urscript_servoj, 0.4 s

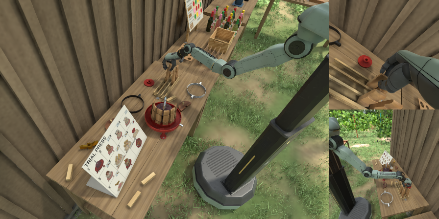R joints -15 35 59 13 -56 -21, 768 250 148, 4 3 -100, 84 54 5, 22, tips 19 35 149, 31 77 150, 8 77 150, -14 48 79. Torso joints 783. Base. Camera -304 1028 1158, 53 -39 -75, -51 -85 8
servoj([-0.2674, 0.6080, 1.0255, 0.2354, -0.9694, -0.3636])
rq_move(206)
set_thumb([0.019, 0.035, 0.149])
set_index([0.031, 0.077, 0.150])
set_middle([0.008, 0.077, 0.150])
set_ring([-0.014, 0.048, 0.079])
set_torso([0.783])
set_base([0.000, 0.000, 0.0000])

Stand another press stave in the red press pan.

rq_move(229)
set_thumb([0.019, 0.042, 0.148])
set_index([0.031, 0.073, 0.150])
set_middle([0.008, 0.073, 0.150])
set_base([0.000, 0.000, -0.0001])
